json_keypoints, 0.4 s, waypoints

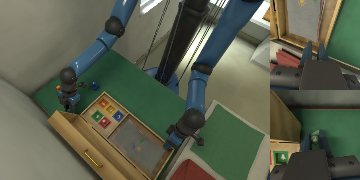R 753 -174 67, 43 8 -90, 18 -98 0, 22. L 570 323 93, 37 0 -93, -93 1 -37, 18. Base. Camera 757 223 804, -39 -25 -89, -63 78 6
{"right": {"points": [701.2, -183.2, 175.3, 748.9, -153.1, 67.4, 756.6, -194.0, 67.4]}, "left": {"points": [526.1, 322.7, 204.5, 552.5, 322.8, 86.0, 587.5, 322.5, 99.7]}, "base": [0.0, 0.0, 0.000]}

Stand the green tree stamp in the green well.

{"right": {"points": [658.9, -167.8, 215.6, 710.7, -154.7, 107.7, 712.0, -174.6, 107.7]}, "left": {"points": [525.8, 322.9, 204.0, 552.3, 322.9, 85.4, 587.3, 322.7, 99.2]}, "base": [0.0, 0.1, 0.000]}
